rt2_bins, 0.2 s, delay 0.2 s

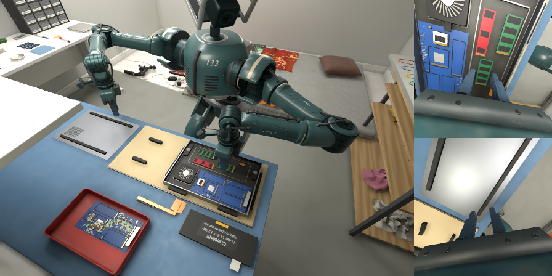R 401 -237 91, 1 0 -100, -51 -86 -1, 30. L 308 267 49, 0 0 -100, -97 -26 0, 35. Base. Camera 688 481 637, -54 -42 -73, -62 78 0

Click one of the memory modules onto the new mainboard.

0 128 128 128 128 128 128 185 128 128 127 128 128 128 173 128 128 128
